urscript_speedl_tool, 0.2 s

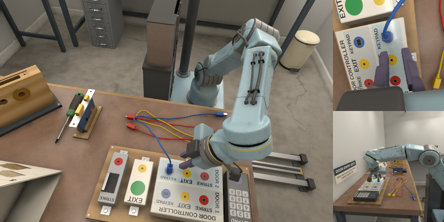R 76 497 231, -52 85 8, 13 -1 99, 20. Base. Camera 598, 5 78 63, 100 -6 0

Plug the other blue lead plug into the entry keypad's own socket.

speedl(in_tool([-0.047, 0.127, -0.025, -0.01, -0.72, -0.05]), a=5)
rq_move(185)
set_base([0.000, 0.000, 0.00])
